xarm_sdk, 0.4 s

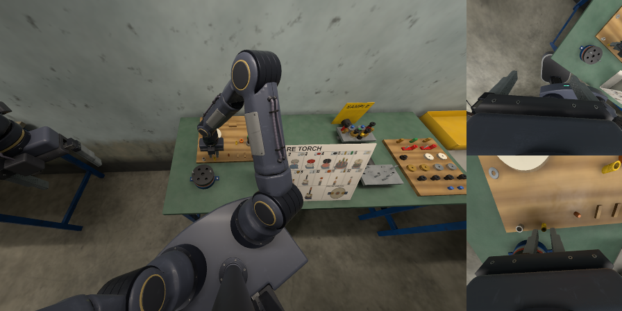R 442 -171 67, 0 0 -100, -49 -87 0, 24. L 384 226 409, 0 0 -100, 0 -100 0, 110. Base. Head -32 59. Camera 31 -35 764, 44 -27 -86, -52 -85 0
right.set_servo_cartesian([442.2, -171.1, 66.7, 179.9, 0.0, -29.5])
right.set_gripper_position(186)
left.set_servo_cartesian([384.2, 226.0, 409.0, 180.0, 0.1, 0.0])
left.set_gripper_position(850)
base.move(0.0, 0.0, 0.0)
head.move(-31.6, 58.9)

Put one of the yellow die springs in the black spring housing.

right.set_servo_cartesian([443.1, -170.5, 49.6, 179.9, -0.1, -29.5])
left.set_servo_cartesian([384.3, 226.0, 409.0, 180.0, 0.1, 0.0])
base.move(0.1, -0.1, 0.0)
head.move(-31.5, 58.9)
